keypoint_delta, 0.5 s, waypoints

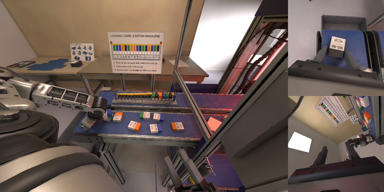R 90 318 111, -41 -26 88, -47 88 4, 57. L -304 454 330, -55 82 16, 28 0 96, 57. Base. Head 36 38. Camera 1372, 0 61 79, 100 0 0

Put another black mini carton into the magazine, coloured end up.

R500500500 L500500500495500483505500518 B501500500 E500500
